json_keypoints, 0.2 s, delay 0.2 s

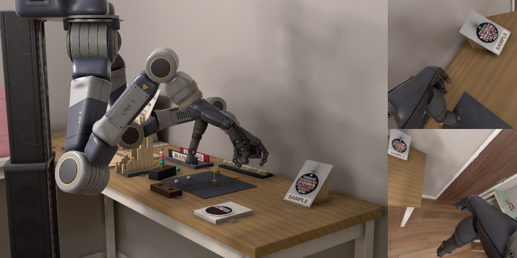R 348 -350 252, 0 0 -100, 100 0 0, 96, tips 15 -12 123, 21 106 124, 4 106 125, -13 107 122, -28 104 102. L 554 258 75, 3 0 -100, -100 -3 -3, 39, tips 15 -10 115, 15 -84 116, 6 -44 74, -10 -40 66, -22 -40 59. Base. Camera 182 -1493 528, 10 98 -18, 99 -11 -2
{"right": {"points": [348.3, -349.8, 372.3, 290.1, -349.6, 252.4, 406.1, -349.7, 252.1], "thumb": [14.9, -12.0, 123.1], "index": [21.1, 105.6, 124.2], "middle": [3.9, 106.3, 125.3], "ring": [-12.6, 106.7, 121.6], "little": [-28.2, 104.3, 102.2]}, "left": {"points": [550.7, 258.5, 195.3, 524.8, 257.4, 74.5, 583.6, 259.5, 76.2], "thumb": [15.0, -9.7, 115.0], "index": [14.9, -83.8, 116.3], "middle": [6.1, -43.6, 73.8], "ring": [-9.6, -40.4, 65.6], "little": [-21.6, -39.5, 59.2]}, "base": [0.0, 0.0, 0.000]}

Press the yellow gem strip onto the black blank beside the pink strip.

{"right": {"points": [348.3, -349.8, 372.3, 290.0, -349.4, 252.5, 406.0, -349.5, 252.2]}, "left": {"points": [588.1, 330.2, 193.8, 565.3, 322.2, 72.6, 620.7, 341.3, 75.2], "middle": [6.2, -43.2, 73.9], "ring": [-9.6, -40.4, 65.7], "little": [-21.4, -39.6, 59.3]}, "base": [-0.1, 0.2, 0.000]}
